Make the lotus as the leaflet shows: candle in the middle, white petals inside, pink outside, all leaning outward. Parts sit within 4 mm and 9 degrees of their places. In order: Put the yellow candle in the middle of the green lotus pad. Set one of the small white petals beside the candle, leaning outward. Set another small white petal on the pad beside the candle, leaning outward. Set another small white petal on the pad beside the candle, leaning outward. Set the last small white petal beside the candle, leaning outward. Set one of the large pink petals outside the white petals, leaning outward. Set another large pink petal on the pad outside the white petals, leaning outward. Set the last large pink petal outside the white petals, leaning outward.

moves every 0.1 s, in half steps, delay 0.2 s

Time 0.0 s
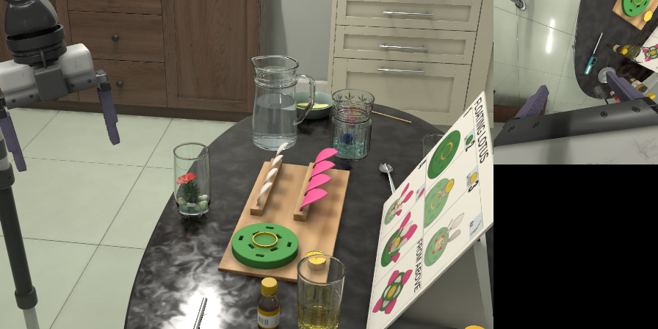C529 R443608446515599494592488538110e349577437

hold
R504502502500496500500
R508506506502488500500
R517514513504472502500
R529522522504454504500
R540528530506436506500e547502487
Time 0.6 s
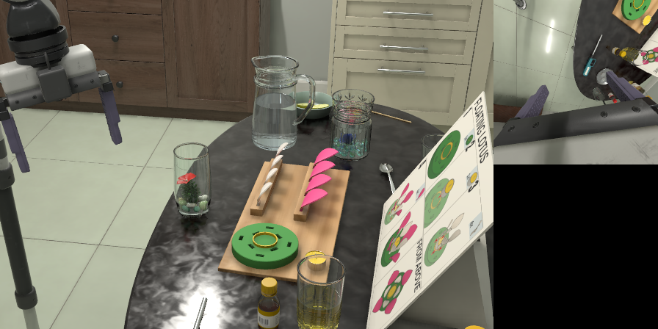C529 R444608447515599496589488543110e350578437

R546532535506426508500e557494487
R548534535505420510500
R548538535503418510500
R548538535503418510500e577498490
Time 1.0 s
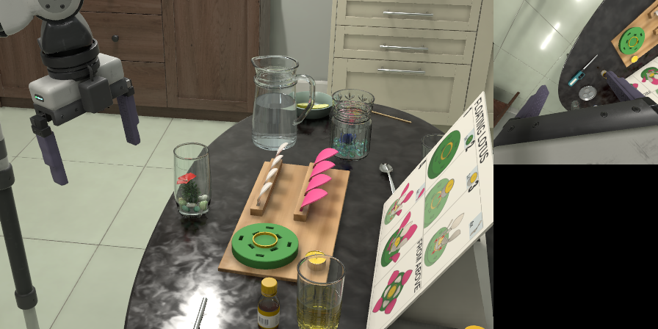C529 R452614453510599505563490577110e358579434

R548536535501418510460e578484497
R546534533499418510460
R548536533497418510460e584492503
R548538531496418508500e582482509
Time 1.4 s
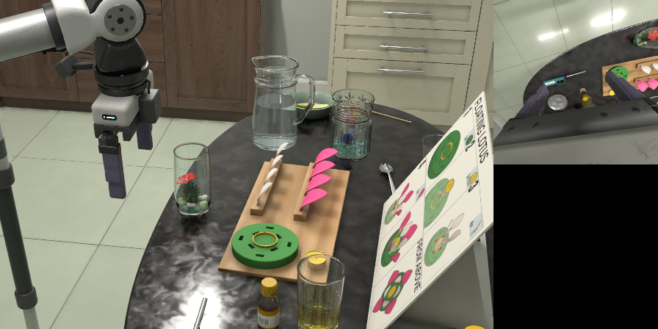C529 R462622460498600510511491599110e374579432

R548536531494418508500e583484513
R548536531494418508460e581502513
R552536529492418508473e581482521
R553536527490418505500e575478524
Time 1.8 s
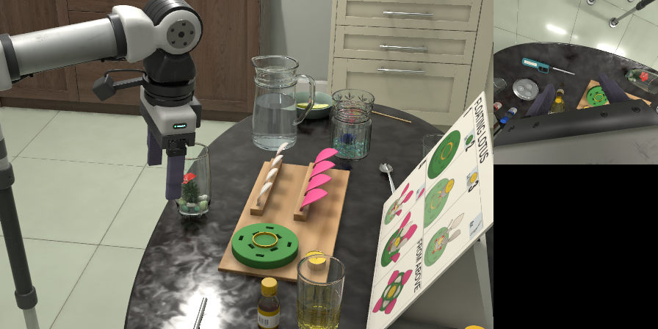C529 R471629466488599503456492589076e391577433

R553534527490418503500
R552536529490418503500
R555536527490420501500
R556534529488418499500
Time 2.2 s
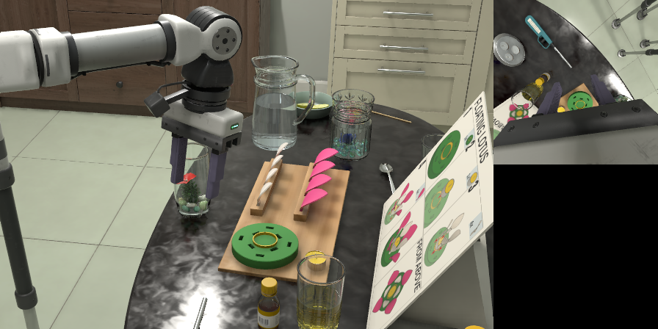C529 R482637472486598489415494552056e407575438

R556534529488418497500
R558536531488418497500
R558536529490418495500
R560536532490418493500
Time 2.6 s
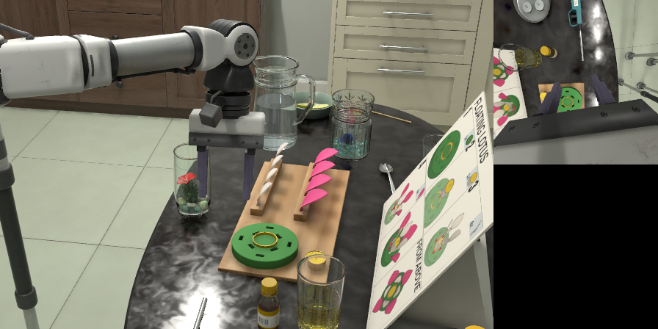C529 R493644478497597476400496498056e418577442

R560534534490418491500
R560538536490418491500
R562540536492418492500
R566552536495420490500
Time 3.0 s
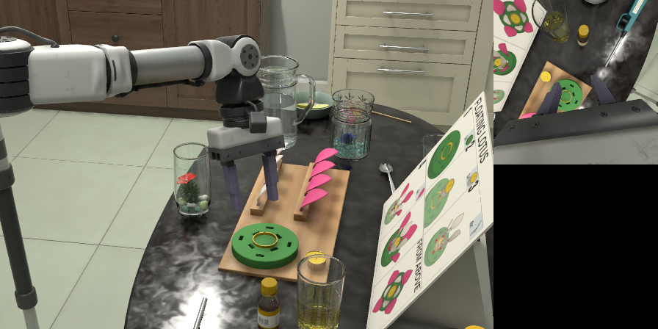C529 R505651484516595473417498444056e424580445

R572564532497422490500
R570574528499432490500
R563578522498446492500
R547566513500464494500
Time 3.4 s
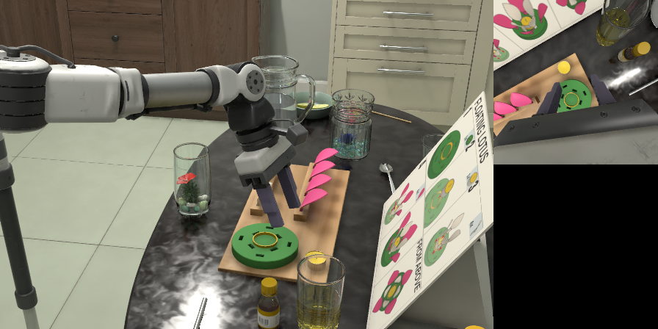C529 R519662491534593484459499409056e428585447

R530544506500480496500
R514522499
hold
hold
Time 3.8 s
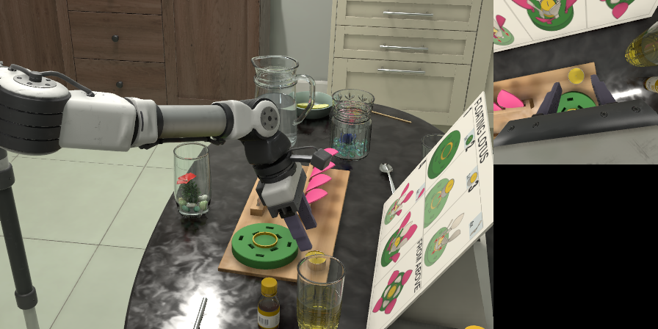C529 R527674494540591492480500402056e432594449

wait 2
R502510498
R506522498
R512534497
R516538497e511530511
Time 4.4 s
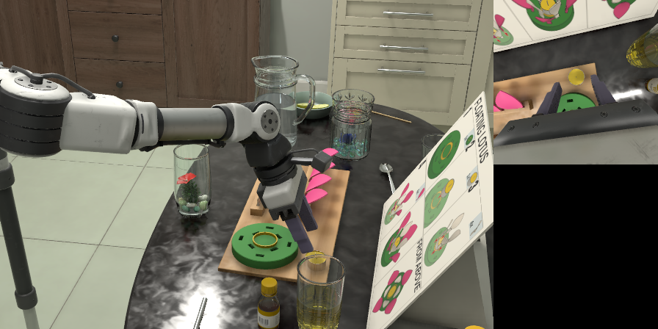C529 R527675494540591492480500402056e432595449

R516534497
R512526497500498500500
R508516496
R504510498
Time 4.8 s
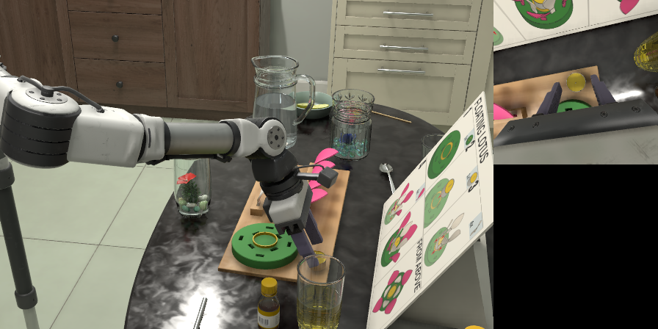C529 R530682493540591492480500402056e434600451

hold
hold
R500500500500500500478
hold
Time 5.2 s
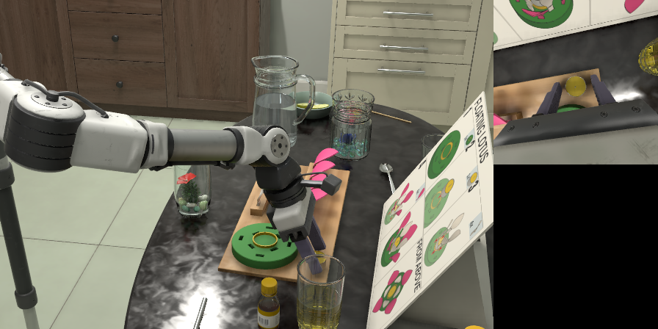C529 R531685493540591492481500402056e435601452

hold
hold
hold
hold
hold
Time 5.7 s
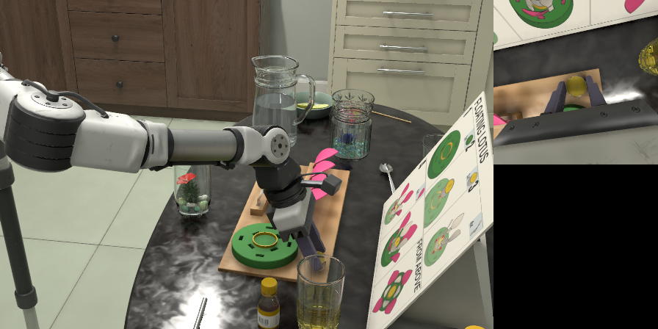C529 R531685493540591492481500402037e435601452

hold
R500488500
R498474502
R496454502
R492444504
R475448515
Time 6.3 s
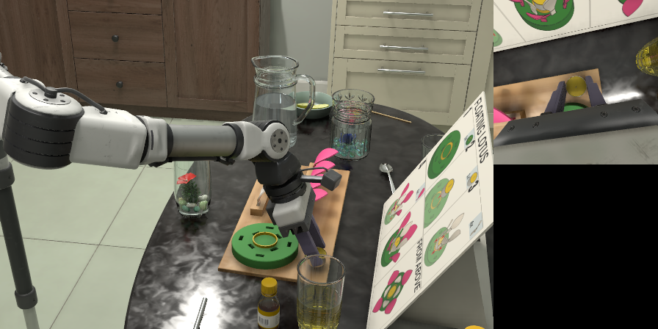C529 R531681493540591492481500402037e434600451

R455464523
R430480536
R417492541
R422510539e477504481
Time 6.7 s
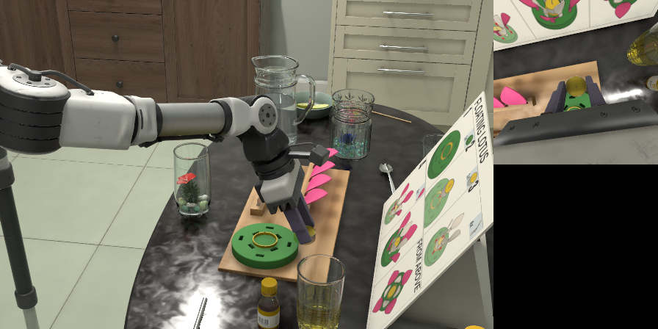C529 R525672496540591492481500402037e432594449

R440522533e485514489
R463526520e494516496
R481520509
hold
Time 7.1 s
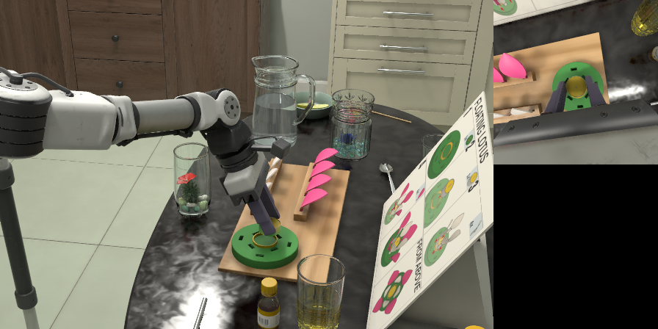C529 R510674503541591492481500402037e427593445

hold
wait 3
R500502500
R502506500
R502508500
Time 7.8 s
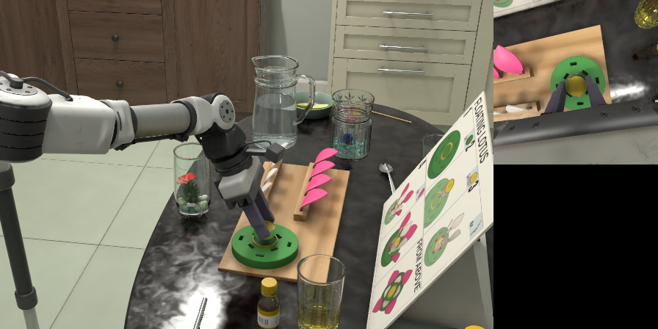C529 R509676504540591492481500402037e426594445

R502508500
R502508500
R500510500
R500512500
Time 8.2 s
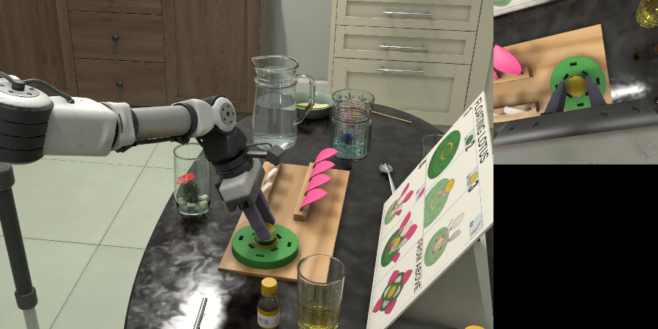C529 R509677504540591492481500402037e427595445

R500512500
R500510502
hold
hold
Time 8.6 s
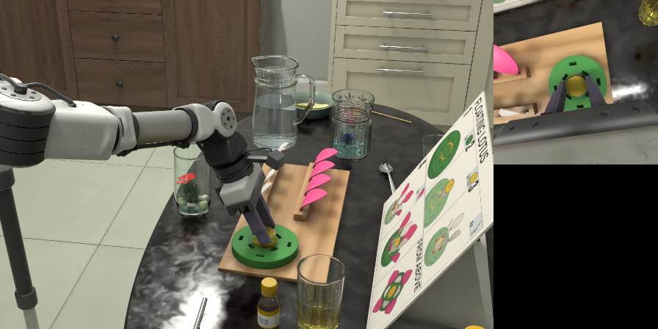C529 R510679504540591492481500402037e427596446

hold
R500502500500500500512
hold
hold
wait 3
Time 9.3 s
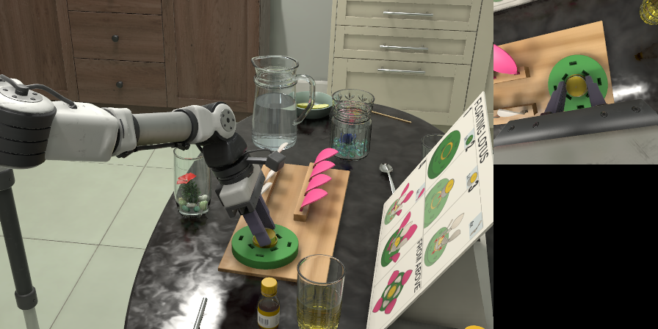C529 R509680504540591492481500402037e427597446

R500496500
R500488500
R500474502500500502500
R499454512502500506500
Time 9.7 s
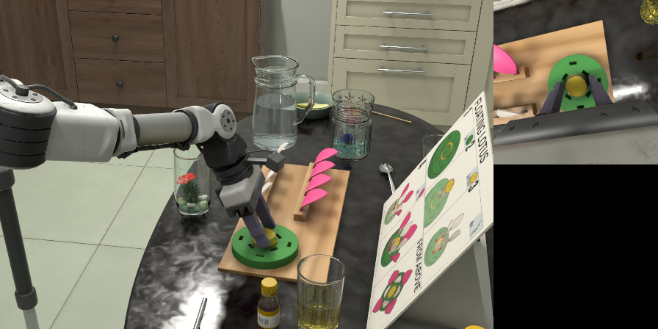C529 R509680504540591492481500402049e427597446

R500438528503502510497
R499440556505502520500
R497452582506502530500e563478550
R496468604508502539500e580496567
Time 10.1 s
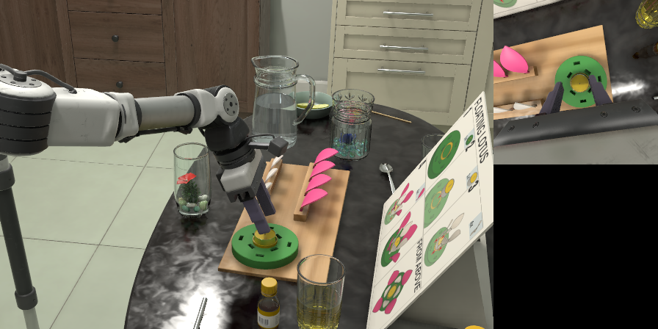C529 R509672507537593493480501402049e428592447

R496480610508504541500
R496496596508504537500
R498514574506502528500
R500518542503502516500
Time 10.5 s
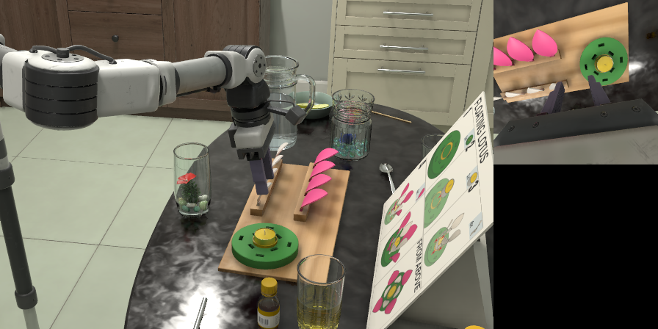C529 R509664525514599497478500402046e443589459

R499516520
R500510504
hold
hold
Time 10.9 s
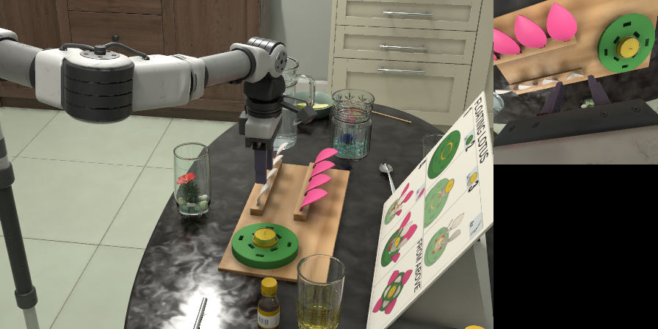C529 R508667536500600499477499403046e450592468

R500500500
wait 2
R500510500
R500522502
R500534502502498502500
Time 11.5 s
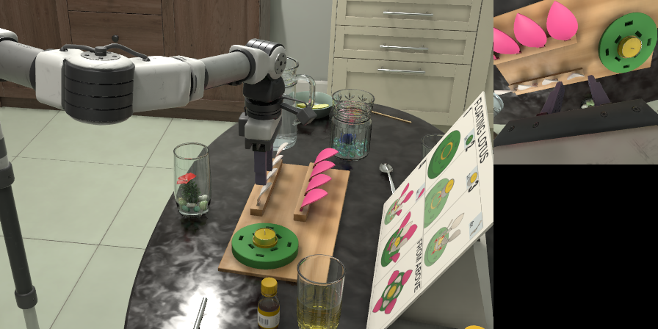C529 R508667536500600499477499403046e450592468

R502538502
R502536500500500500500
R500530500
R500518500
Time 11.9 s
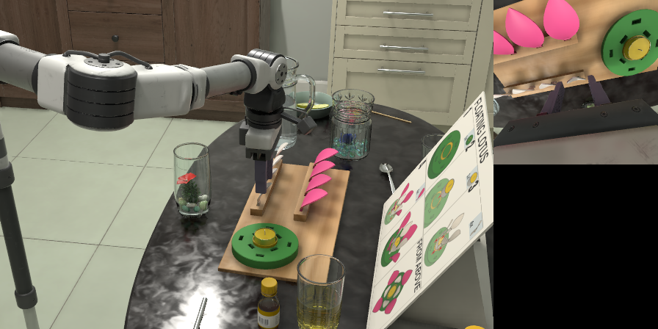C529 R508673536500600500478500403046e451596468

R500510500
hold
hold
R500500500500500500485
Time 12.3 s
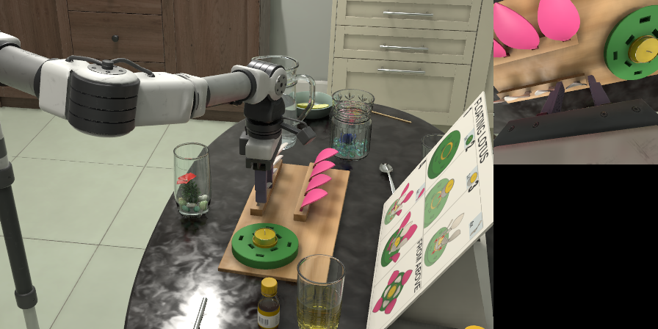C529 R508677536500600499477499403046e451598469

hold
hold
hold
hold
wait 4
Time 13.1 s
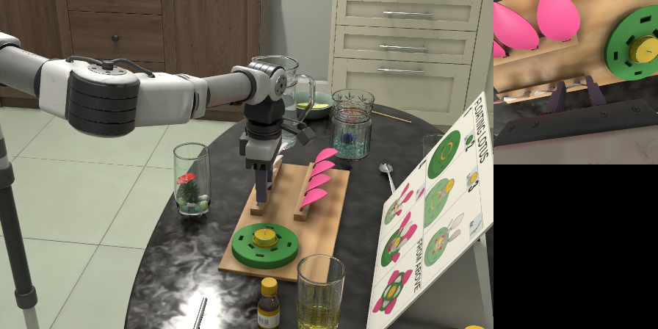C529 R508678536500600499477499403037e451598469

hold
hold
R500488500
R498474498
R498454496500508500500
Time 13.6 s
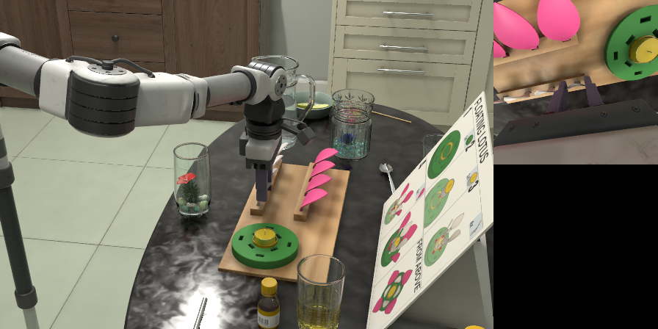C529 R508677536500600499477499403033e451598469

R499446490500518500500
R497452480500534500500
R494470472500550500500
R490486465500566500500
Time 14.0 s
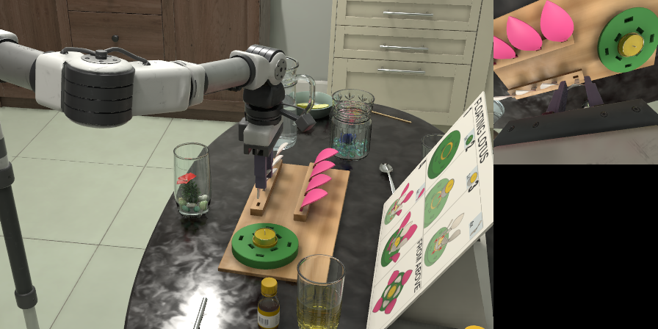C529 R508669535500600499469499405033e450594467

R490494459498574500500
R488496457498578500500
R489496455498580500500e477500475
R489496455498580500500
